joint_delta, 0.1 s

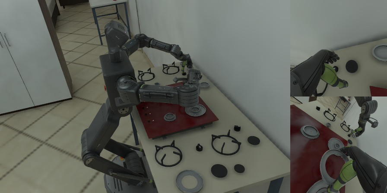R joints 99 43 -106 109 107 -43 -23, 427 -62 114, 1 1 -100, 15 99 1, 96, tips 15 -22 118, 22 115 119, 5 115 121, -13 109 120, -28 103 103. L joints 90 50 -98 100 50 -76 86, 564 280 91, 1 0 -100, -87 -49 -1, 79, tips 15 3 124, 21 -91 125, 4 -91 125, -12 -90 121, -27 -92 108. Torso joints 395. Base. Camera -53 -1255 983, 14 82 -56, 96 -24 -11

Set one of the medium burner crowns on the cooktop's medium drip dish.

R518460483575435533604500t497512503i499484506m501495501r501494502l500502500 L487497511388512530460494t500494500i500501500m500502500r500501500l500500500 B500500500
